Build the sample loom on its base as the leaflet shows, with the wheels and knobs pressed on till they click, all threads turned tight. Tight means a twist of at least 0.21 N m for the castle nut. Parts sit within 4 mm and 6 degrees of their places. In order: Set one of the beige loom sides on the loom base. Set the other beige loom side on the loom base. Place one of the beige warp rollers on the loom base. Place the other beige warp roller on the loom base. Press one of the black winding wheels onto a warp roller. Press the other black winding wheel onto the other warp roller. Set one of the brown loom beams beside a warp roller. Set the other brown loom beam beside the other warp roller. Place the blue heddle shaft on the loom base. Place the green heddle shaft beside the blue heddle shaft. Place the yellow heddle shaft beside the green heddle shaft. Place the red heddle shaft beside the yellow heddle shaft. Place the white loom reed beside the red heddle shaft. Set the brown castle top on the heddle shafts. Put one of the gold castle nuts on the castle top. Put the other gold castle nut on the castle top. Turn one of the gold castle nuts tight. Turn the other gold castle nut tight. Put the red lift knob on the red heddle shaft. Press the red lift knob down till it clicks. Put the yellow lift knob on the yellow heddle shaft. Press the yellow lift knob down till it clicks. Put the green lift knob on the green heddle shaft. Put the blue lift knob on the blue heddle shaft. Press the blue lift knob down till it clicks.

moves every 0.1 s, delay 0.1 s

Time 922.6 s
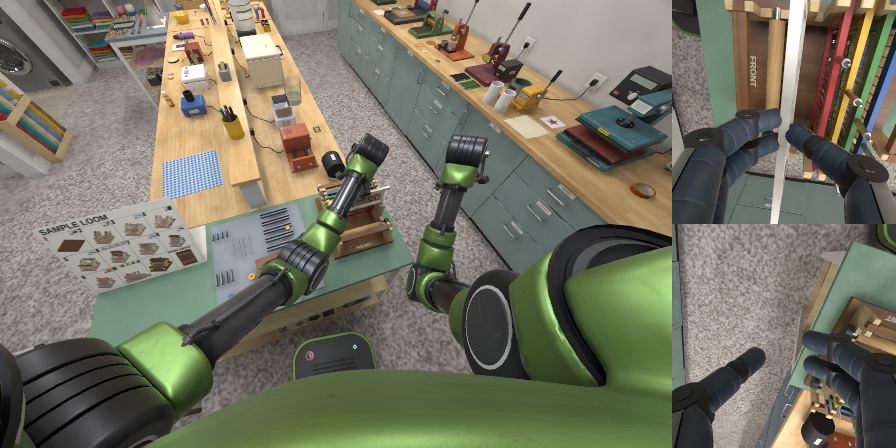C558 R593643378506598517426515434030t500476646i512523647m488523647e562647294 L522659380509599490470512595001t500509644i512491646m488491646e480623297

L495509497
L494509497
L494508497
L496508497
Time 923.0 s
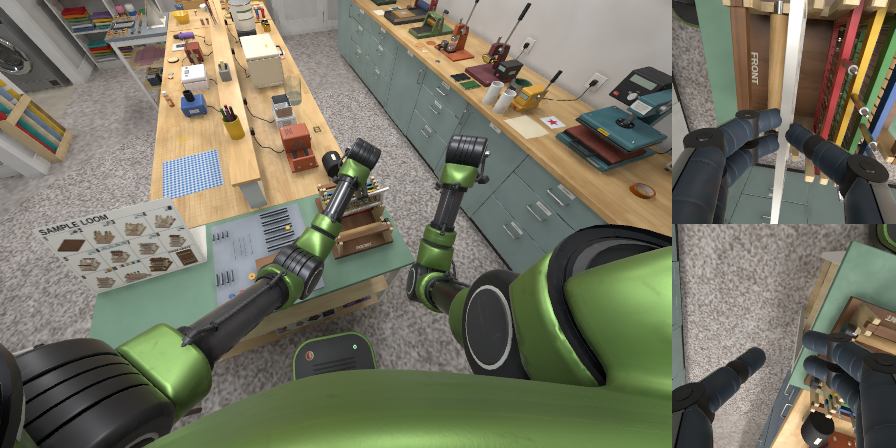C558 R594643378506598517426515434030t500476646i512523647m488523647e562647294 L521662380514599490471514595001t500509644i512491646m488491646e478627296

L498509498500500501500
L500511498499500502500
L502515499499500503500
L504517501499500505500
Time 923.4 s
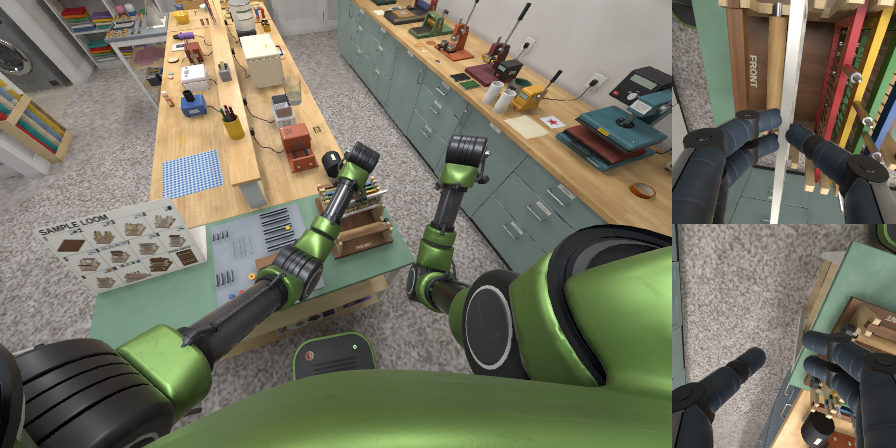C558 R594643378506598517426515434030t500476646i512523647m488523647e562647294 L521665379513599489471514595001t500509644i512491646m488491646e477627295

L505524503498500506500t500473484i500524487
L505529505498500506500
L503530504
L501528502
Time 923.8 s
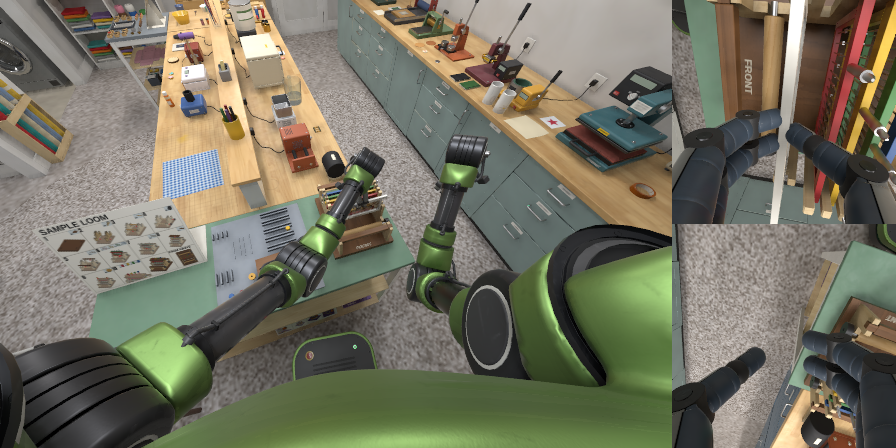C558 R594643378506598517426515434030t500476646i512523647m488523647e562647294 L522672381508599487470514594001t500509644i512491646m488491646e480625297

L499519500
hold
L499503498501500500500
L499500498
